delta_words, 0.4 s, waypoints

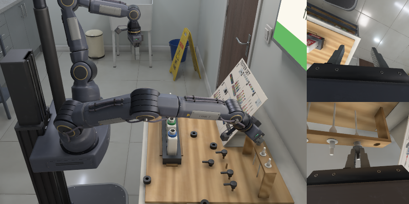R 415 730 884, 64 73 24, -34 0 94, 10. L -100 613 1444, 0 100 0, -31 0 95, 67. Base. Camera 907, 0 53 85, 100 0 0

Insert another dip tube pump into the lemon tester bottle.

R left 12 up 130 away 9 ccw 3 close 10 L right 0 B500500500
